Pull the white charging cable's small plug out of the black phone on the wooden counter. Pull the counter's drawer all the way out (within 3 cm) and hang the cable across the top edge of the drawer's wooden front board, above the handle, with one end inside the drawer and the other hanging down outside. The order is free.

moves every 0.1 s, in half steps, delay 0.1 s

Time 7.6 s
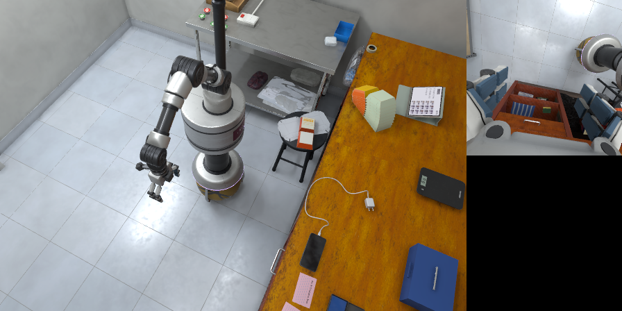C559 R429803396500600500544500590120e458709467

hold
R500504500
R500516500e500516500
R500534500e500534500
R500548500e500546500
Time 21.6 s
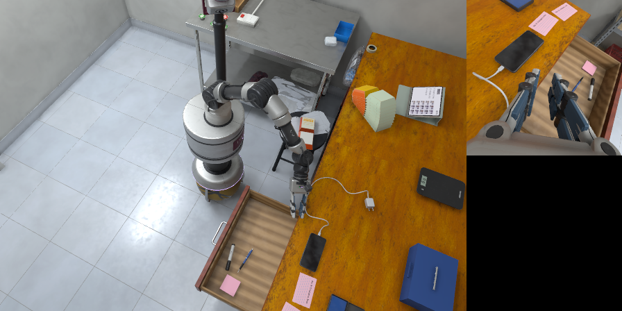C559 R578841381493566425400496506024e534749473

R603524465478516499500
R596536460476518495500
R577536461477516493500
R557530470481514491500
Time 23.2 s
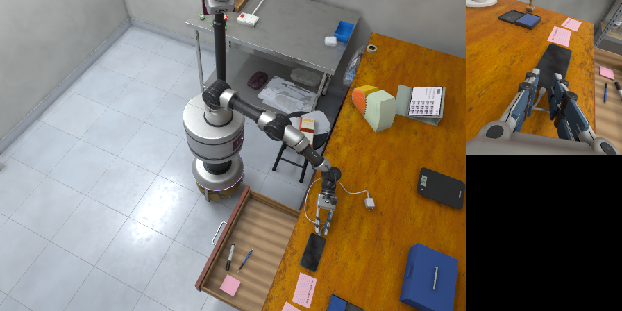C559 R601861367482550415403505523024e551800468

hold
R500504496
R499504498
R499504498500498500476
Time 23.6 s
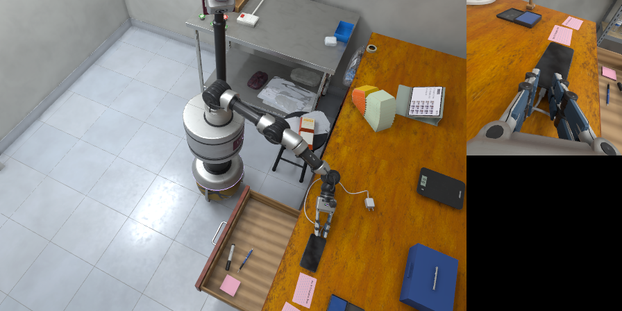C559 R601861366483550415403505523024e551803468

hold
hold
hold
hold
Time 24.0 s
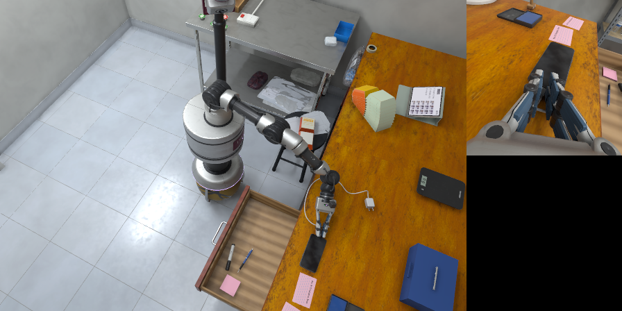C559 R601862366483550415403505522012e551802467

hold
hold
hold
hold
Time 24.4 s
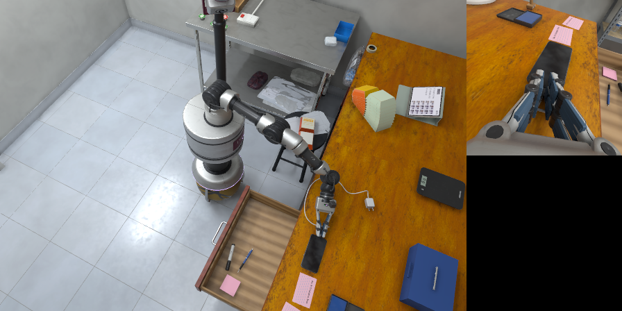C559 R601862366483550415403505523010e551802467

hold
hold
R488500508506496499500
R477500517513492499500
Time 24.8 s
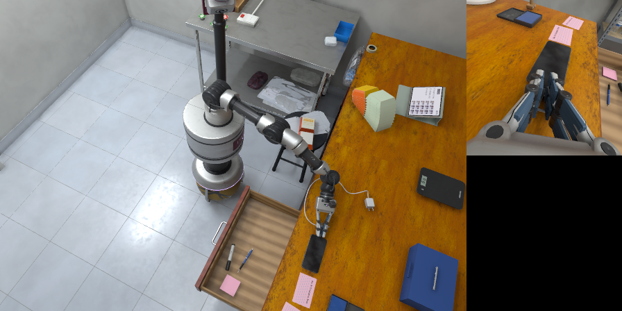C559 R601862366484551415402505522010e551799467

R466500522517492499500
R462500523520492500500
R462502523520492500500
R465502524520492500500
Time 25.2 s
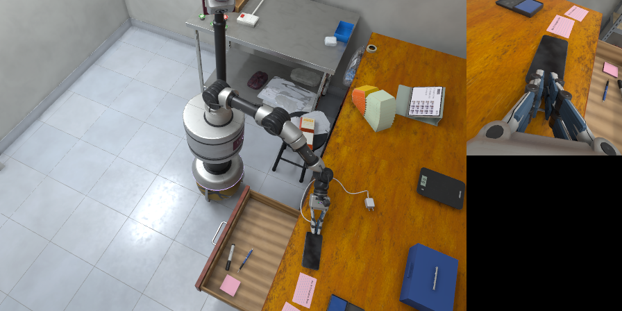C559 R594861371490561421401504515010e546779466

R470502520522492499500
R475504513522494501500
R482504508521496502500
R487504506516498502510
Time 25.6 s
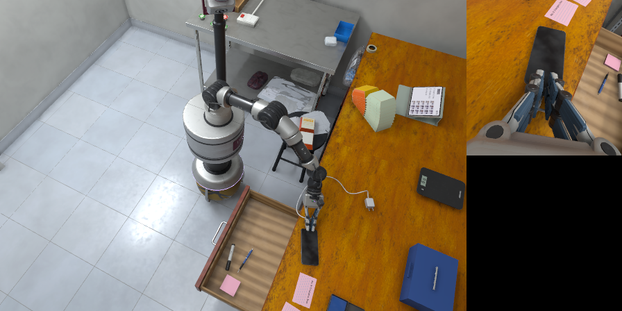C559 R589861374494571430401502511010e542771465

R493504503509498500508
R498504501504500500500
hold
R499500498498500501500
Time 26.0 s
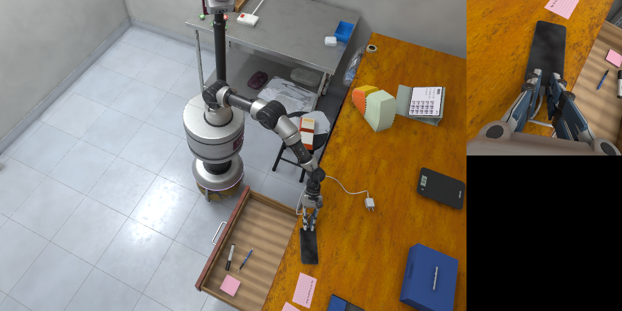C559 R588862374494574433401502511018e541770465

R499500498489500500500
R500502500481500502500
R503502501473502503500
R501502502467502504500
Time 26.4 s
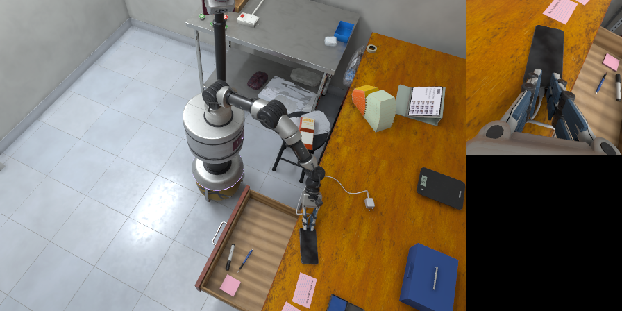C559 R588862374493566425401501511018e543770466

R501502502464500503500
R502504499464500503500
R502504499470500502500
R502504499477500503500
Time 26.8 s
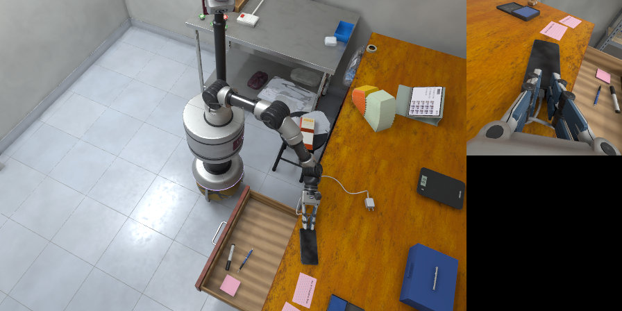C559 R588862375491545411401502511018e547776469

R499502498487500501482
hold
R501502497
hold
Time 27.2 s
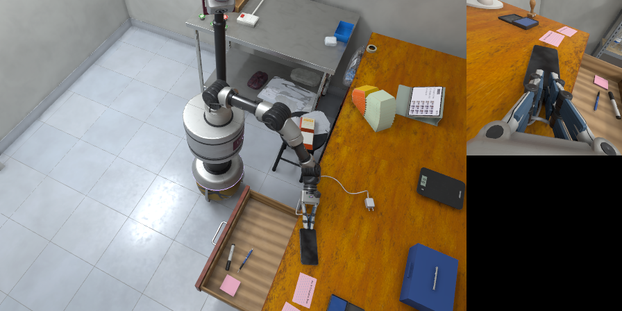C559 R588862375491540409401502510011e548778469

hold
hold
hold
hold
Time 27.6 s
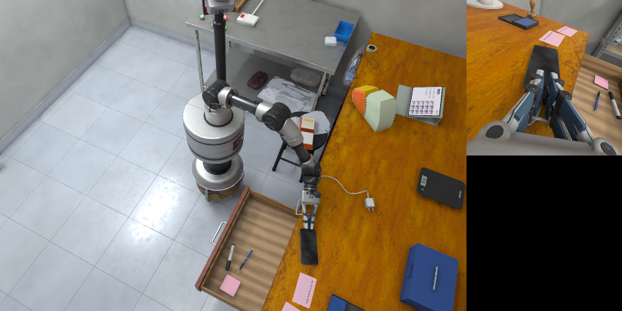C559 R588862375491540409401502511010e548778469

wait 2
R499504498512500497500
R498506496524500496500
R498510495534500493500
R498516495539498494500
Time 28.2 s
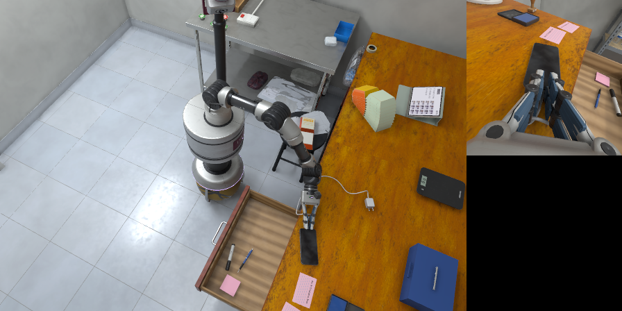C559 R588862374492550414401503511010e546774468

R497518493541498493500
R495520494542498492500
R495522494542498490500
R497522493542498490500
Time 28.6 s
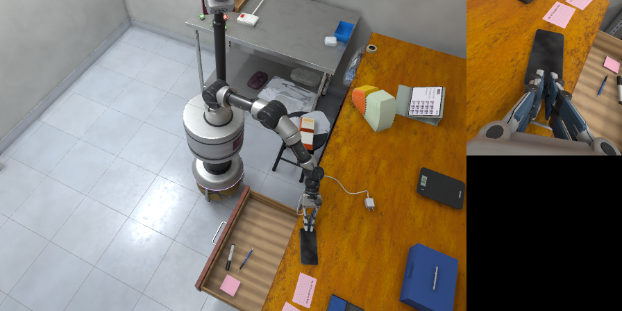C559 R588861373496572430401505511010e540770464

R497522493542498490500
R497522493542496490500
R497522493542496490500
R499524492542496490500
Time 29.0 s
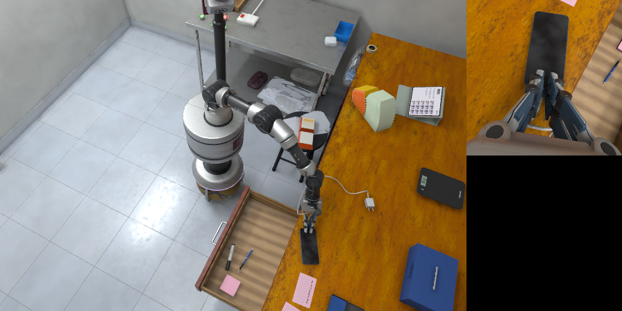C559 R587861372501588453401507511010e536775457

R499524494535496491500
R500524496525496491500
R501520497506498495500
R500518500487500501500
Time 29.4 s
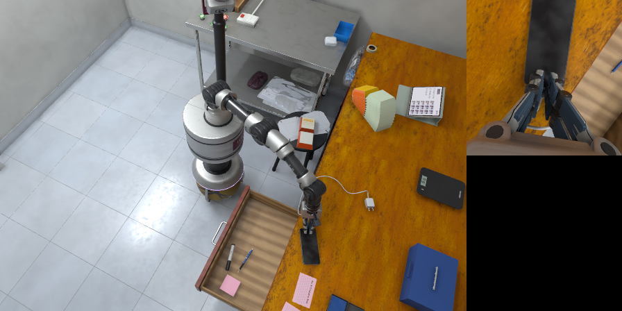C559 R587862371506596472401509510010e534785453

R502516504476504504500
R501512506470504507500
R500510509468502508500
R500506509469502509500
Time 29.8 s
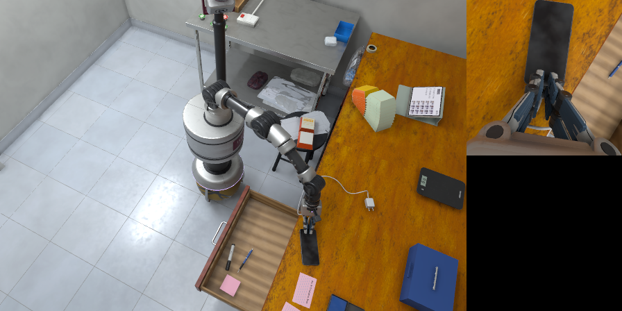C559 R587862371502589454401508511010e536772459

R500504509475502507500
R501502508483502505510
R502502504490500502508
R501502502
